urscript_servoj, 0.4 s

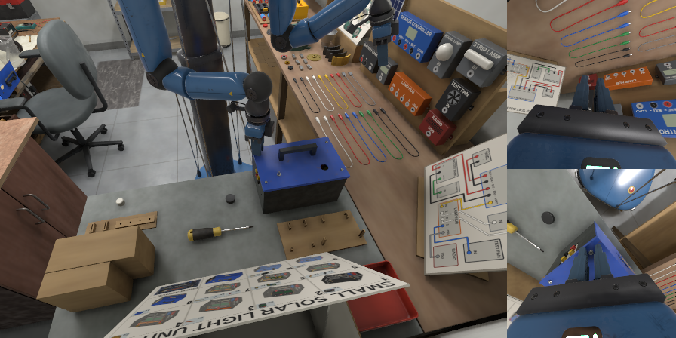R joints -28 -6 109 0 -103 -8, 360 -67 158, 0 0 -100, -59 81 0, 15. L joints 35 -1 131 0 -108 0, 395 434 316, 31 21 -93, -57 82 0, 16. Torso joints 845. Base. Camera 811 -401 726, -53 37 -76, 58 81 -1
servoj([-0.4852, -0.1067, 1.9091, 0.0044, -1.7997, -0.1397]) # right
rq_move(214) # right
servoj([0.6071, -0.0111, 2.2851, 0.0028, -1.8891, 0.0043]) # left
rq_move(213) # left
set_torso([0.845])
set_base([0.000, 0.000, 0.0000])

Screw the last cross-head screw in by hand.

servoj([-0.4877, -0.1041, 1.9086, 0.0000, -1.8043, -1.0272]) # right
set_base([0.000, 0.000, -0.0001])
